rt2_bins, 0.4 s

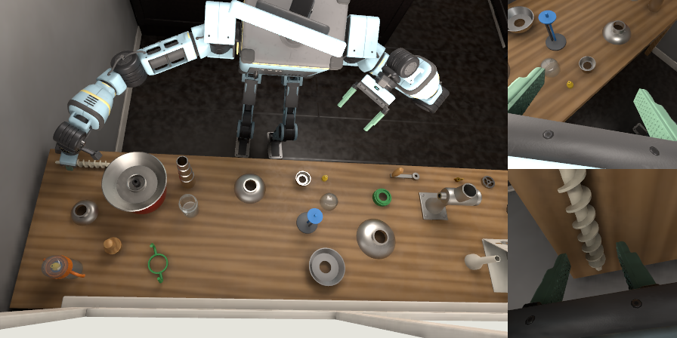R 494 -758 850, 1 -35 -94, 100 1 1, 57. L 378 210 1084, 54 -53 -65, -78 -61 -14, 110. Base. Camera 943 -190 2013, -36 7 -93, -2 100 9

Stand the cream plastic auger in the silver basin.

0 128 123 109 128 128 128 122 128 128 128 128 128 128 0 128 128 128
